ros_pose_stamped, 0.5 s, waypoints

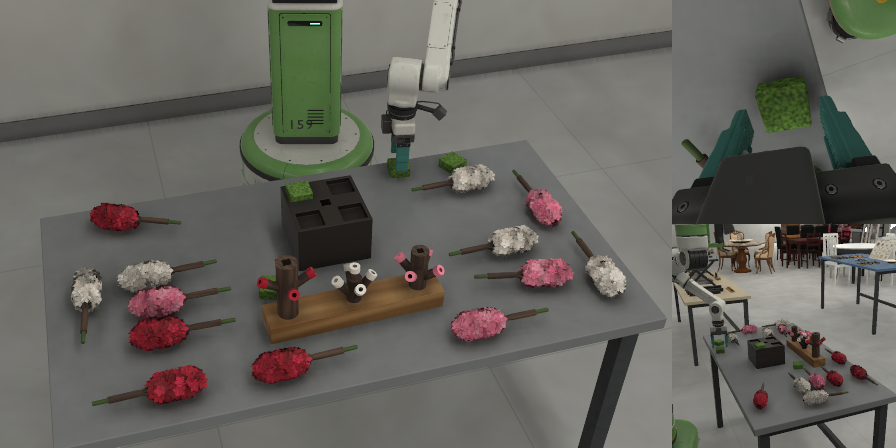R 394 229 744, 0 0 -100, -100 -8 0, 65. Base. Camera 2179 43 2005, -77 2 -63, 1 100 1
pose: {position: {x: 0.3936, y: 0.2286, z: 0.7442}, orientation: {x: 0.735, y: -0.678, z: -0.002, w: 0.001}}
gripper: {position: 0.0655}
base: {forward: 0.0000, left: 0.0000, turn_left: 0.000}

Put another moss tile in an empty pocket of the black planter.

pose: {position: {x: 0.3932, y: 0.2284, z: 0.7277}, orientation: {x: 0.734, y: -0.679, z: -0.001, w: 0.001}}
gripper: {position: 0.0481}
base: {forward: -0.0002, left: 0.0001, turn_left: 0.000}
